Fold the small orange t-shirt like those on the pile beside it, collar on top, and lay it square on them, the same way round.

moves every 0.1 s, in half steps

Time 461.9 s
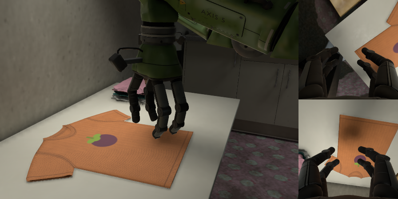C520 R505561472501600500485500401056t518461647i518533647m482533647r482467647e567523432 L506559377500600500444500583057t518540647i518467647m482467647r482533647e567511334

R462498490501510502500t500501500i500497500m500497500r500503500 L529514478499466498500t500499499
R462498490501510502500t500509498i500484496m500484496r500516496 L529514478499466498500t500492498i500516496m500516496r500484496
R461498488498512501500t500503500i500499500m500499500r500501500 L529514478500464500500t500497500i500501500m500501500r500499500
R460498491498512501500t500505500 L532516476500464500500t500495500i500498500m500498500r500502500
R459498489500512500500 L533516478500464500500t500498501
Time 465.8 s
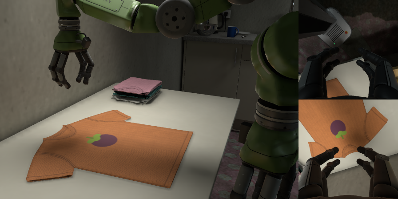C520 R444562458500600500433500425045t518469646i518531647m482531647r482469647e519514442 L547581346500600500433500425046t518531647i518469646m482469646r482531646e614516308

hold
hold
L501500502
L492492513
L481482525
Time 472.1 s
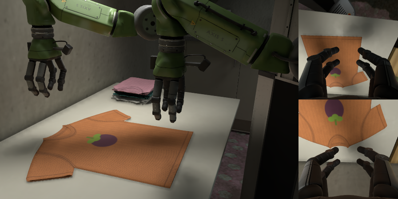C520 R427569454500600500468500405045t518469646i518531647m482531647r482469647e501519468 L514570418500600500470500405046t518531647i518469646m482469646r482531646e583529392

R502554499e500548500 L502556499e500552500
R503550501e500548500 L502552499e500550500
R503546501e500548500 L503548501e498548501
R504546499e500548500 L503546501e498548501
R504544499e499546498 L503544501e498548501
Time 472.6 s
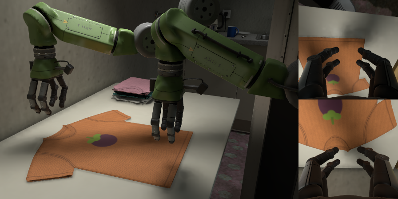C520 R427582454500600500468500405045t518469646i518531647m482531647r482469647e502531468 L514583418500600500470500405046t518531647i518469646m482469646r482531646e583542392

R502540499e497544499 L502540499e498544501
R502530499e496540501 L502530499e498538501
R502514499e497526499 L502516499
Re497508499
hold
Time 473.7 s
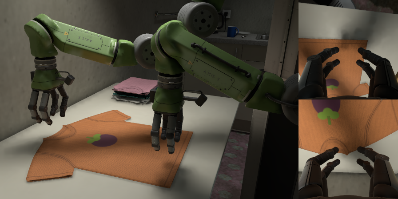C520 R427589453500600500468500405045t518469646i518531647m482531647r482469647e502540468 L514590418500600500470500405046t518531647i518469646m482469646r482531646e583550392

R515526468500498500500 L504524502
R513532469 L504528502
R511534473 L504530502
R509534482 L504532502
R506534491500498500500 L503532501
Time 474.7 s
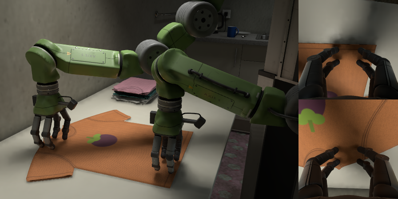C520 R430605446500600500470500405045t518469646i518531647m482531647r482469647e504544465 L515605419500600500470500405046t518531647i518469646m482469646r482531646e585555391

L502504499
hold
hold
hold
R503500501 L503502501
R503502501
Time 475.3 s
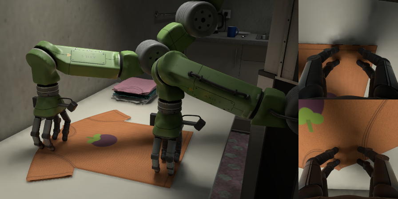C520 R430606445500600500470500405045t518469646i518531647m482531647r482469647e504544465 L515606418500600500470500405046t518531647i518469646m482469646r482531646e585555391

R503504501 L502504499
R502506499 L502504499
R502506499 L502506499
R502506499 L500504500
R503508501 L500506500
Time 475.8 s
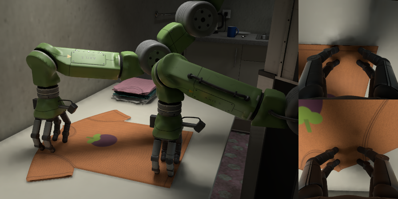C520 R430607445500600500470500405045t518469646i518530647m482530647r482469647e504544465 L514607418500600500470500405046t518531647i518469646m482469646r482531646e585556391

R503508501i500501500m500501500 L502506499
L502506499
hold
R503508501
R503510501i500502500
Rm500502500
Li500499501m500499501
Ri500502501
Lr500501501
Rt500501500i500500501m500500501r500502500 Lt500498500i500501501m500501501r500499501
R504508502t500505500i500496500m500496500r500505500 L503506501t500495500i500505500m500505500r500495500
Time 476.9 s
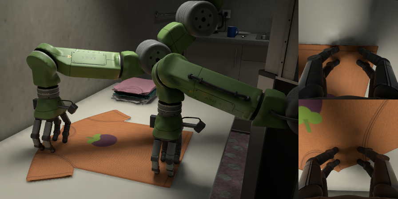C520 R430607445500600500470500405045t518469646i518530646m482530646r482469646e504544465 L514607418500600500470500405045t518530647i518470647m482470647r482531647e585556391

R503508505 L503506505
R506508508t500505500i500496500m500495500 L504508507t500495500i500506500m500506500r500495500
R506508508t500505500i500496500r500505500 L504506507t500495500i500505500m500505500r500495500
R506508508t500505500i500496500m500496500 L506506505t500495500i500505500m500505500r500495500
R507508510t500504500i500496500m500496500r500504500 L506506505t500495500i500505500m500505500r500495500
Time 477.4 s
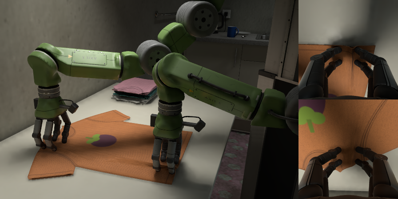C520 R430607447500600500470500405033t518476646i518525646m482525646r482476646e504544466 L515607420500600500470500405030t518523647i518477646m482477647r482524646e585556391

R507508510t500505500i500496500m500496500r500504500 L506506505t500495500i500505500m500505500r500495500
R507508510t500504500m500496500r500504500 L506506505t500495500i500504500m500505500r500495500
R506506508t500504501i500496501m500496501r500503501 L506504505t500495500i500504500m500505500r500496500
R506508508t500504501m500496501r500503501 L506506505t500495500i500504500m500505500r500496500
R506508508t500504501i500496501m500496501r500503501 L506506505t500495500i500504500m500504500r500496500
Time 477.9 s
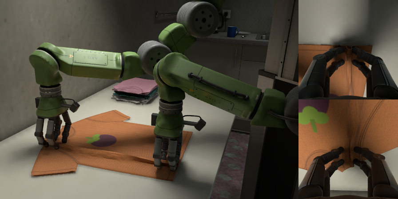C520 R430607448500600500470500405022t519483647i518521647m482521647r482482646e505545467 L515607422500600500470500405017t518516646i518483646m482484646r482518646e585556391

R507508510t500505500i500495500m500495500r500504500 L506506505t500495500i500504500m500504500r500496500
R507510510t500506500i500495500m500495500r500505500 L504506507t500495500m500504500r500496500
R507508510t500506500i500495500m500494500r500504500 L504506507t500495500i500503500m500504500r500496500
R506508508t500505500i500495500m500495500r500504500 L506506505t500496500i500503501m500504500r500496500
R507508507t500505500i500495500m500495500r500504500 L506506505t500496500i500503501m500504500r500496500
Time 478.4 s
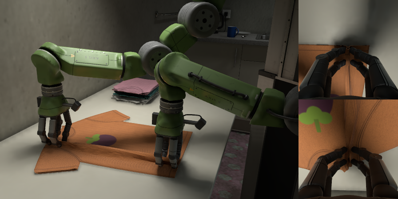C520 R431607450500600500470500405008t519491647i518515647m482514647r482488646e506545467 L516607423500600500470500405004t518509646i518489646m482490646r482513646e585556391

R506508505t500505500i500495500m500495500r500504500 Lt500496501i500503501m500504501r500496501
Rt500505500i500495500m500495500r500504500 Lt500496500i500504500r500496500
Rt500506500i500495500m500494500r500504501 Lt500501500i500504500m500504500r500495500
Rt500501499i500494499m500494499r500505500 Lt500501499i500505500m500506500r500494500
Ri500498499m500493499r500506500 Li500506499
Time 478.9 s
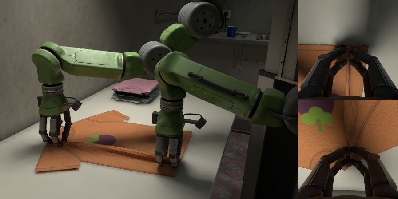C520 R431607450500600500470500405003t518494647i518513648m482510648r482492647e506545468 L516607424500600500470500405002t518509647i518491647m482492648r482510648e585556391

R504508502m500493499r500507499 Lm500504499r500498499
Rt500504498i500494497m500494497r500506497 Li500506500m500502499
Rt500516492i500477489m500477487r500522487
Rt500526485i500463478m500463475r500536475 Li500502499m500503499r500497499
Rt500531480i500457471m500457468r500542468 Lt500488495i500515492m500517492r500483492
R506506501 L503508498t500477487i500530480m500532480r500468481
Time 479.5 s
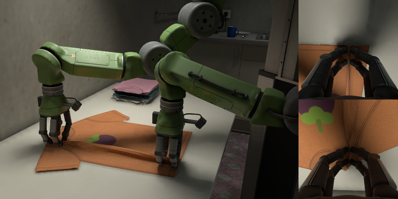C520 R431607451500600500470500405001t518495646i518512646m482509647r482494647e506545468 L516607424500600500470500405001t518510647i518493647m482493647r482511647e585556391

Rt500530480 Lt500468480i500541468m500543467r500456468
Rr500541469 Lt500469480
Lr500457469
R506500505500502500500 L506504501
R508492512 L507502503500502500500
R508484516501502502500 L506498505499502503500
R510478518502504503500 L507494507501504504500
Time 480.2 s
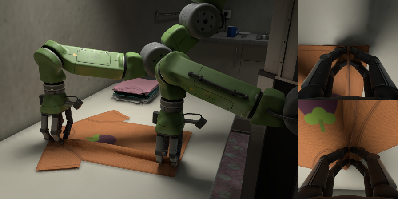C520 R432606452499600500469500405001t518495646i518512646m482509647r482494647e508546469 L516607425499600500469500405000t518509646i518493647m482494647r482510647e585556391

R511476519502504503500 L507490507501504504500
R511472519501504504500 L507486507502504503500
R510470522501504504500 L507484510502504503500
R511470524503506505500 L507486510502504506500
R514468524503506505500 L507486510502506506500
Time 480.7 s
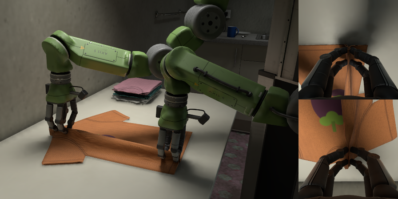C520 R434599458495600502465500406001t518495646i518512646m482509647r482494647e512548471 L517604427495600501466500406000t518509646i518493647m482494647r482510647e587556391

R515468526503506505500 L508486512503506505500
R516466528502506506500 L509484513503506505500
R516464528502506506500 L511484512502506506500
R519464528503506505500 L510484510502506506500
R519462528503506505500 L510486510502506506500
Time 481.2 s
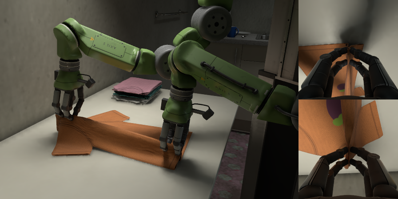C520 R438590465490599504460500408001t518495646i518512646m482509647r482494647e518549473 L519600430491599504461500408000t518509646i518493647m482494647r482510647e589555390

R519462528503506505500 L511484512504506507500
R521462527503506505500 L511484512504506507500
R522464526503506505500 L511484512503506505500
R522464526503506505500 L512484511502506506500
R522464526503506505500 L512484511502506506500
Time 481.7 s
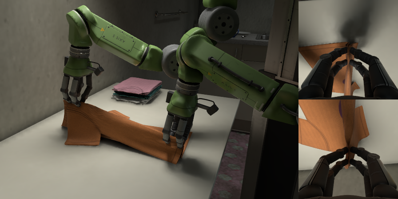C520 R443581472485599507456500410001t518495646i518512646m482509647r482494647e523548475 L521596433486599507456500410000t519509646i518493647m482494647r482510647e592555388

R522464526503506505500 L511484509503506505500
R521466524503506505500 L511484509503506505500
R519468521503506505500 L511486509503506505500
R520470518503506505500 L510488508503506505500
R520472518503506505500 L510488508503506505500
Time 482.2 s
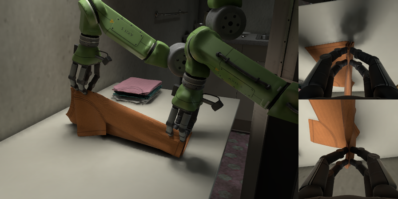C520 R447572479481598510451500413001t518495646i518512646m482509647r482494647e527547476 L523592436481598510451500413000t519509646i518493647m482494647r482510647e594555387

R520474518 L510490508
R518476516502504503500e517484503 L509490506502504503500e502502499
R516478513502504503500e518484502 L508490504502504503500e507502496
R517482510502504503500e516486502 L508490504502504503500e505502497
R513482508e508496502 L508492504501502504500e505498494
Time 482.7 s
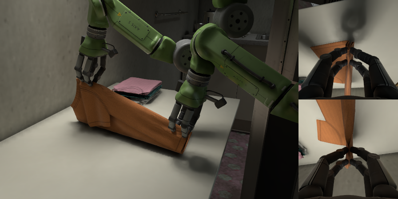C520 R451567483478597513448500414001t518495646i518512646m482509647r482494647e532544477 L525590438479597513448500415000t519509646i518493647m482494647r482510647e595555386

R512486507501502502500 L507494503
Re507490500 L506498501501502502500e502500499
R504496502
R503500501502502499500
hold
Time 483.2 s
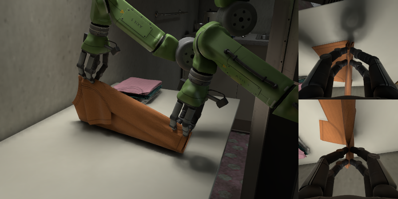C520 R453565484478597514447500415001t518495646i518512646m482509647r482494647e533543477 L525589438478596514447500415000t519509646i518493647m482494647r482510647e596555385

R502498499
hold
hold
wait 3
R499504498 L501502497504500495500
R497510495 L497504495509502492500
